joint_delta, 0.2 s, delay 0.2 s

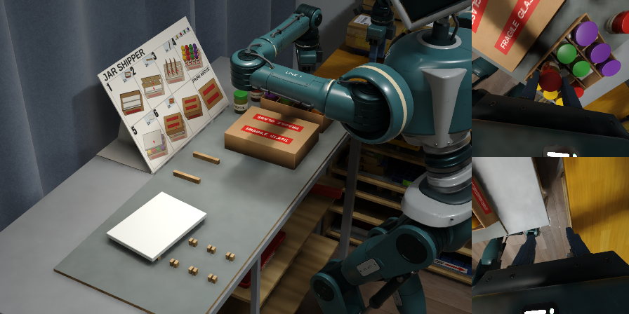R joints 120 66 -120 120 -81 82 35, 383 -290 125, 0 0 -100, 26 -96 0, 60. L joints 91 18 -85 100 92 -95 -53, 415 14 138, 0 -1 -100, 72 -70 1, 41. Torso joints 355. Base. Camera -711 1377 1120, 59 -57 -58, -70 -72 0

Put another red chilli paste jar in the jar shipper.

L473501479505467522501496 B500500500
